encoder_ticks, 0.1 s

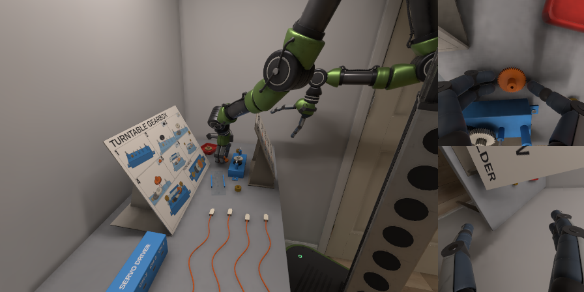R joints -15 -31 119 0 -83 0, 357 -146 172, 68 19 -71, 68 18 71, 126, tips 0 -75 146, 12 74 147, -12 74 147. L joints -8 16 47 46 -52 92, 524 92 4, 0 0 -100, 34 -94 0, 47, tips 0 33 129, 12 -31 131, -12 -31 131. Torso joints 827. Base. Camera -22 749 443, 61 -69 -39, -75 -66 1
1877,1691,3408,2050,1102,2047,126,0,-75,146,12,74,147,-12,74,147,1953,2225,2585,2577,1458,3091,47,0,33,129,12,-31,131,-12,-31,131,827,0,0,2048

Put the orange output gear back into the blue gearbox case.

1877,1691,3408,2050,1102,2047,126,0,-75,146,12,74,147,-12,74,147,1954,2225,2584,2578,1458,3090,46,0,31,129,12,-29,130,-12,-29,131,827,0,0,2048
